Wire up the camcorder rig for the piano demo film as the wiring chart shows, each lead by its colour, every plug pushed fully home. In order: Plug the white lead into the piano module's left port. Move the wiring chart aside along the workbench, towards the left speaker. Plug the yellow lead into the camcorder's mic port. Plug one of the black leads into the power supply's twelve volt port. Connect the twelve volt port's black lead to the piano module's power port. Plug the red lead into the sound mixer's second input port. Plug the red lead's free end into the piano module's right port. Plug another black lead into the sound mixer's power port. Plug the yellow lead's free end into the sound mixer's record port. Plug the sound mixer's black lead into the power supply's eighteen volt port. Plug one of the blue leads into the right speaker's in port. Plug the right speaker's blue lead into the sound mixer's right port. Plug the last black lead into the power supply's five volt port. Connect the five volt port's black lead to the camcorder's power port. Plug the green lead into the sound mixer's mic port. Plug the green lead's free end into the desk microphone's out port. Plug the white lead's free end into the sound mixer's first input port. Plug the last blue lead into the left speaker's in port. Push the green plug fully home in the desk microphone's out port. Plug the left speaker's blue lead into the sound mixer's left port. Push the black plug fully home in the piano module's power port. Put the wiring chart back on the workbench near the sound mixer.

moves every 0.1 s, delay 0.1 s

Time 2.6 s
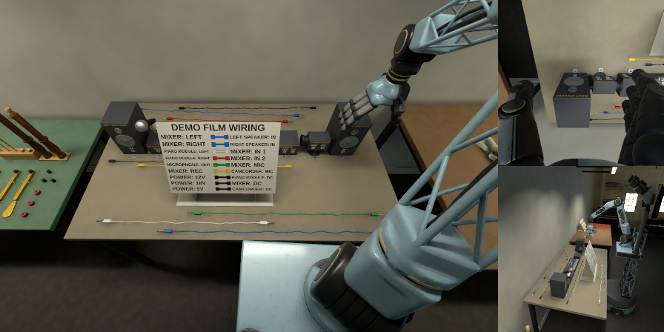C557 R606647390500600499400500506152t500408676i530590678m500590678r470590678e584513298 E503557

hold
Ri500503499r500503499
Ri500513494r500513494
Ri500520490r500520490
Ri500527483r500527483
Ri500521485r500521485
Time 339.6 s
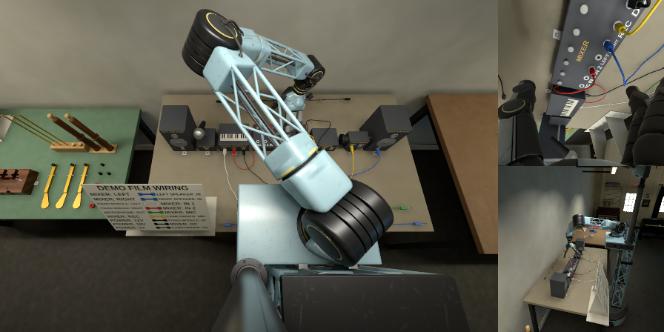C569 R538733397471594482532492406152t500409677i530624658m500590678r470622659e476600362 E500569

R501494501t500504499m500495500
R501489502t500507500m500492500r500503497
R499485504t500509499m500490499
R495482507t500510499m500490499e495490494
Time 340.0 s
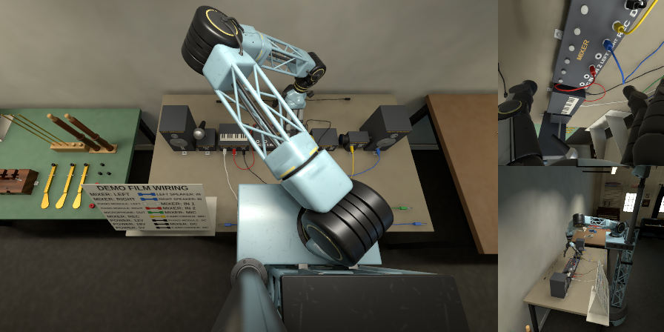C569 R538728398471594482532492406141t500416676i530624658m500581678r470621660e477597362 E500569

R490481511501501500500t500509500m500490500e494490493
R483484515502502500500t500508500m500490500e492490491
R478489518504503501500t500506500m500490500e491490490
R474495519506504501500t500506500m500489500e492490490
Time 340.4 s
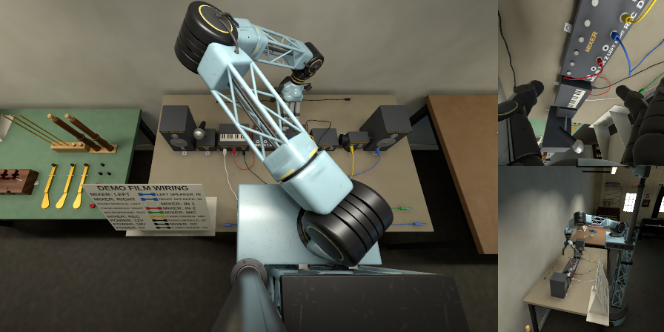C569 R532722405471595486529495404118t500426676i530624658m500568678r470621660e473593358 E500569

R471498519507505502500t500507499m500489500e490492489
R470501518508506502500t500508499m500489500e488495488
R470503518508507502500t500508500m500489500e489496489
R470504519508507503500t500508500m500489500e490497490
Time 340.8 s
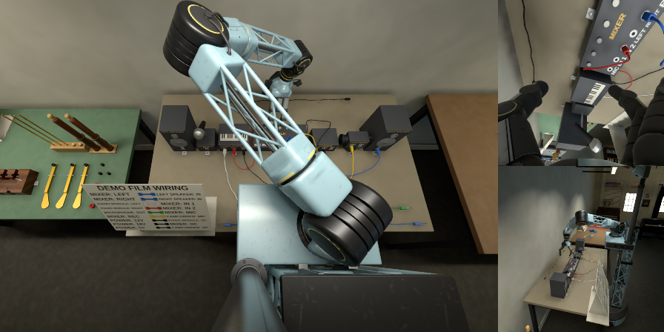C569 R519722413468595499521506402097t500434676i530624658m500554678r470621660e469590353 E500569

R471506519508507503500t500509500m500489495e491499491
R471507518508507503500t500509500m500489490e491500491
R470507518508507504500t500510500m500489486e491501492
R470508517507508504500t500509500m500490487e492503493
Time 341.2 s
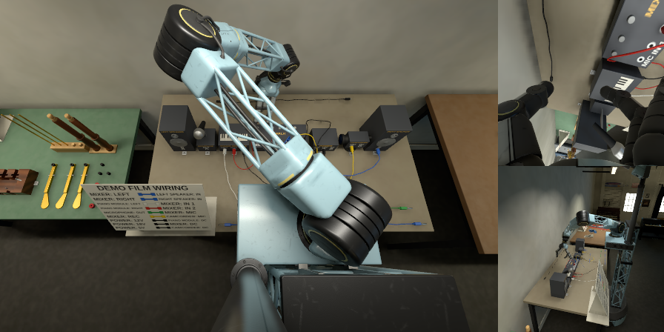C569 R506725422464592512510517402071t500444676i530624658m500538668r470621660e465590350 E500569

R471510517506508504500t500509497m500491492e492505494
R471511517506508505500t500510492m500491497e494506496
R472512518505508506500t500511487m500494499e495508498
R473514517504509506500t500510485m500495500
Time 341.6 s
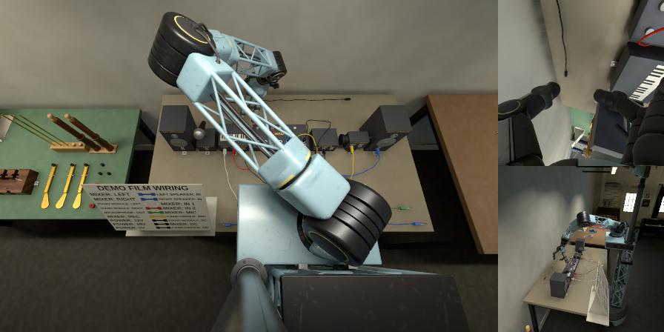C569 R495729429460589523499524403050t500455671i530624658m500529660r470621660e463592348 E500569

R473516517503509506500t500510489
R473517517501509507500t500509494e501513505
R474517517499509507500t500507499e502514506
R475518517497509507500t500506501e504514508
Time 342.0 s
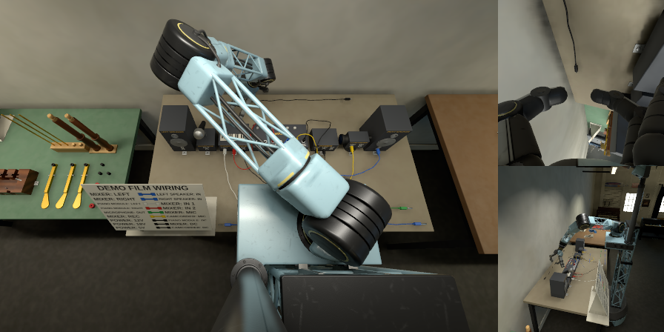C569 R483735436456585530484525405034t500468657i530624658m500525660r470621660e462596349 E500569

R475517518496509507500t500500501i500499500m500493497r500502498e506512509
R475517518495508506500t500502500i500501499m500500499r500505496e508514511
R476518518494508506500i500503497m500502501e508516511
R477517518493508506500e509517512
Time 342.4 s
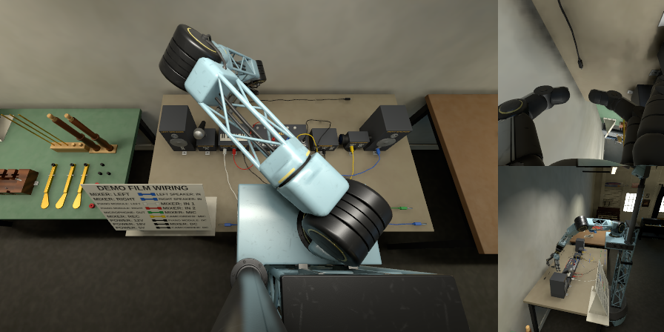C569 R470744445451582529468514406029t500471658i530622660m500524659r470622659e466604354 E500569

R478517517493507505500e510516512
R480517516493506505500e511517512
R480517514493506505500e510519511
R484518513493506504500e510519510
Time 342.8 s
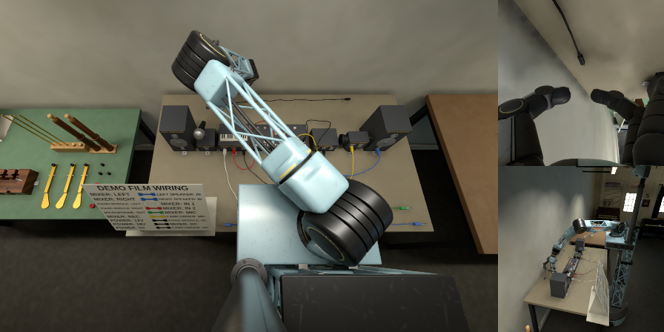C569 R461752452448582525458501409030t500472658i530622659m500525660r470623658e470612359 E500569

R486519511493505503500e509522509
R490518508494505503500
R493515506496504503500
R496510503497502502500
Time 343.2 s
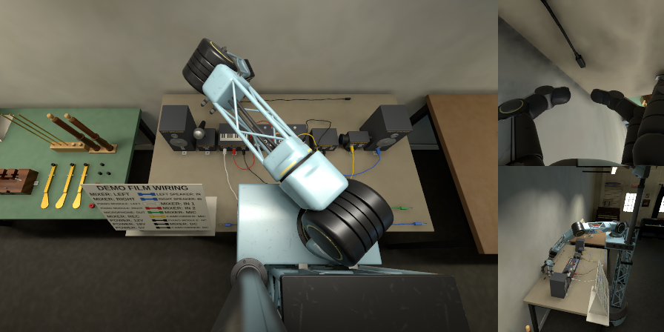C569 R456758456446582522452492413030t500472658i530622659m500525660r470623658e473618362 E500569

R499506501
R500503500
R500501500
R500500500500501500500
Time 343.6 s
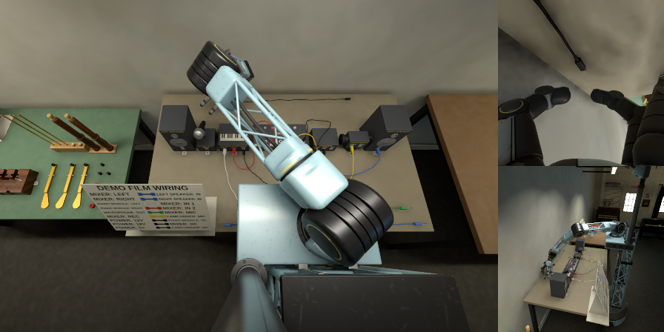C569 R455761457446581521451489413030t500472658i530622659m500525660r470623658e475621364 E500569

hold
R500500500500500500500i500502498m500499499r500501499
R500503500t500501500i500504497r500502498
R500507500m500499500
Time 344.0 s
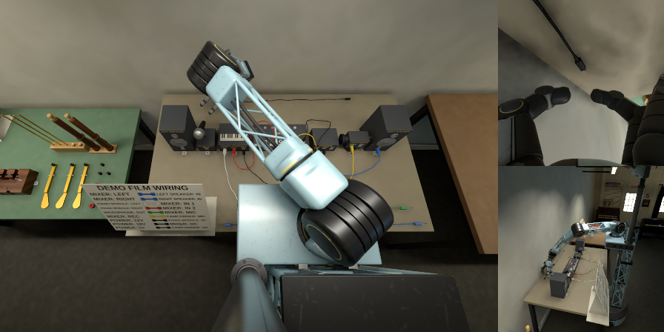C569 R455761457446581521451489414029t500472658i530622659m500525660r470623658e475621364 E500569

R498514499i500502498
R497519499e500517499
R497522499e501519499
R497522499e502518499
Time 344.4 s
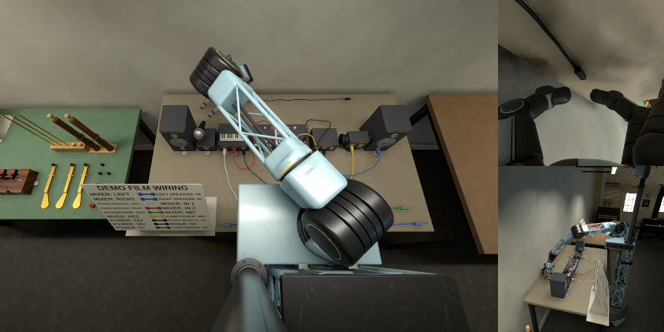C569 R454769456446582520451489414028t500473658i530625657m500524660r470623659e476629364 E500569

R499518499e503516501
R500514499e503512501
R500508500e502506500
R500505500e500505499
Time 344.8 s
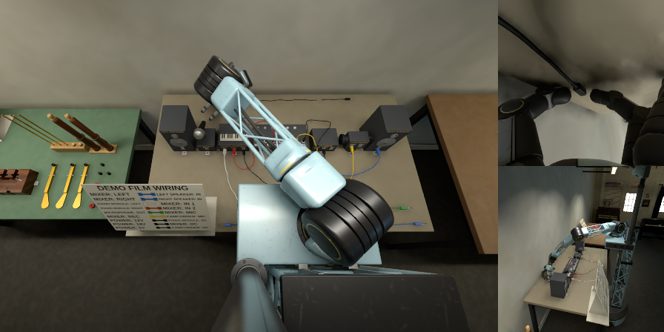C569 R454775456446581521451489414027t500473657i530625657m500524660r470623659e477634365 E500569

R500504499e500502499
hold
Rt500500502
hold
Rm500498500r500502498
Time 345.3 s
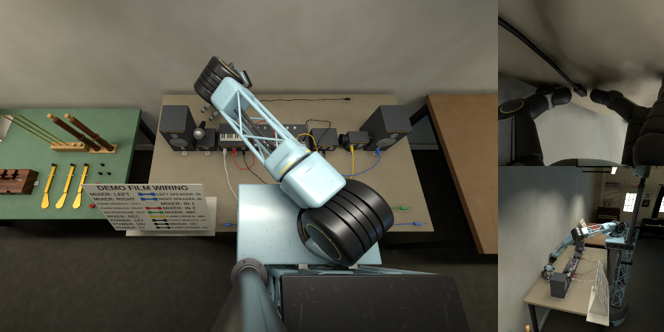C569 R454775457446582521451490414027t500474657i530625657m500524660r470623659e476634364 E500569

Rt500504501m500495500
Rm500495500
Rt500504501m500495500
Rt500503501m500495500
Rm500495500
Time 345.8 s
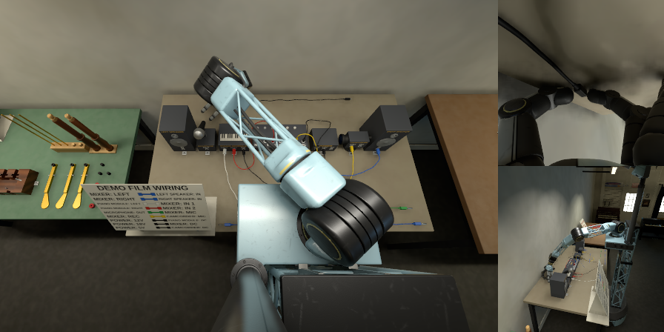C569 R454775456446582521451490414017t500478657i530625657m500518660r470622659e476634364 E500569

Rt500503501m500495500
Rt500503501m500495500
Rt500499500m500499499
Rt500505497i500496503m500489493r500501499
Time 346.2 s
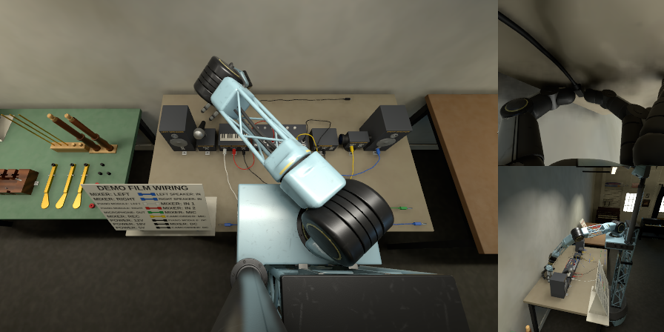C569 R454775456446582521451490414010t500480657i530625657m500514661r470622659e476634364 E500569

Rt500512494i500493506m500479486r500497502
Rt500517491i500493506m500474482r500493505
Ri500492506m500476484r500493506
R500500500t500517491i500492506m500474483r500495503
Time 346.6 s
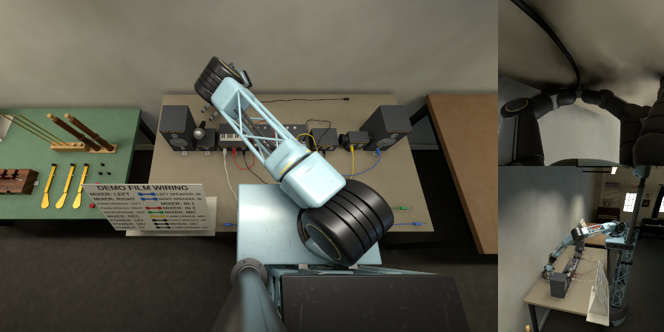C569 R454775456446582521451489414006t500481656i530623658m500510658r470615665e477634365 E500569

R500497500t500517491i500492506r500497502
R501492500t500517490i500492506r500496502
R502486498i500492506m500474481r500493504
R504485494499498501500t500516491i500492505m500475483e497486498
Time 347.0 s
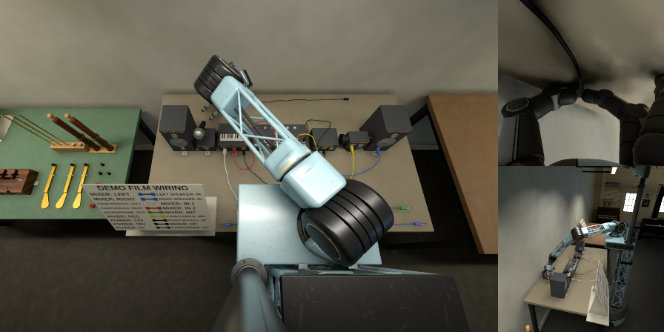C569 R454773456446581520451489414005t500482657i530615665m500510659r470608670e476630364 E500569

R506486490497494501500t500513493i500492505m500480487r500492505e500492501
R506492488495491502500t500509495i500492505m500485491r500491504
R504497488494489502500t500510494i500492505m500484490r500495503
R502503490494489502500t500512493i500492505m500481488r500498501
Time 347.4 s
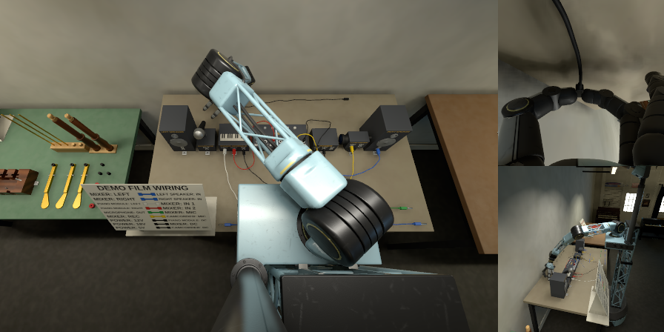C569 R456768451443581512459484410005t500482657i530605671m500511659r470597676e478629366 E500569

R499507493494490503500t500514492i500491504m500478486r500498500
R497511496495492502500t500513492i500492504m500479486r500499500
R498511498497495501500t500510494i500493503m500484490r500498501
R498509498499498501500t500509495m500484491r500497501
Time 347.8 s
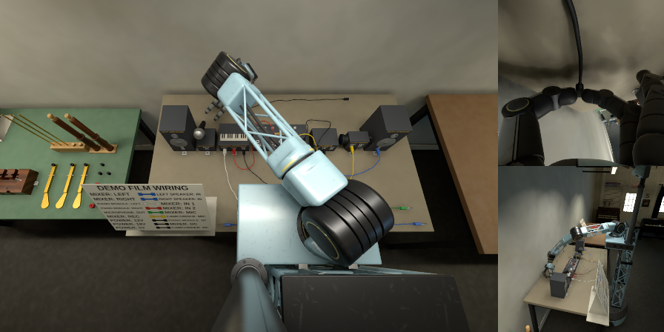C569 R455772448440580498472476407005t500482657i530595676m500511659r470596676e483636368 E500569

R499506499t500506497i500498501m500490495r500497501
Rt500502499i500501499m500496498r500500499
Rt500499500i500503499m500500499r500503499
R500500500i500502499m500501500
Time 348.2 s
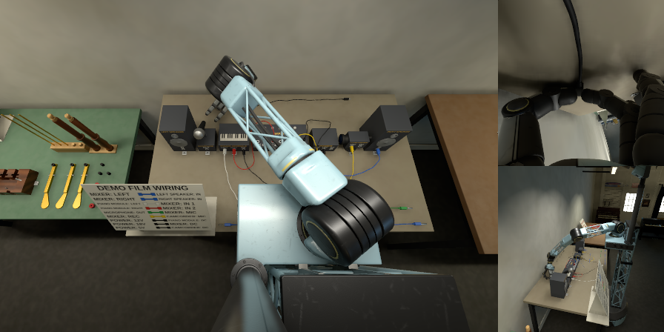C569 R455774448439579497473475407005t500482657i530593677m500510660r470593677e484637369 E500569

hold
Rt500498500m500501500
Rt500496500i500502499m500504500r500502499
Rt500493500i500512494m500509500r500511494
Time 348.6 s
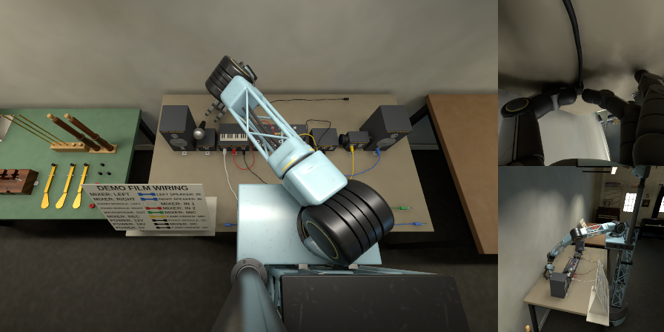C569 R455774448439579497473475407008t500481657i530595676m500512660r470596676e484637369 E500569

Rt500494501i500520489m500509501r500517490
Rt500497501i500520488r500516490
Rt500500501i500515489m500503500r500516489
Ri500510492m500502500r500512491
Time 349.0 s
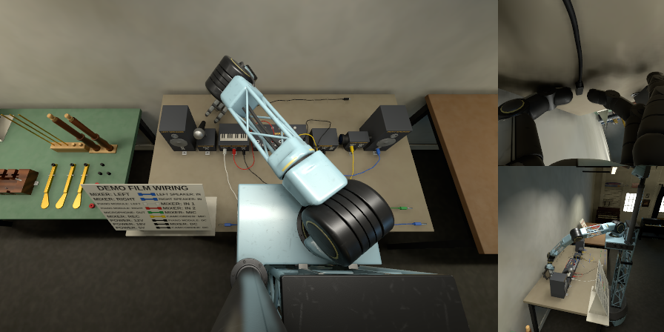C569 R455774448439579497473475407022t500475657i530613666m500520660r470611667e484637369 E500569

Ri500507494r500508493
hold
Ri500503498r500504496
Rr500503497
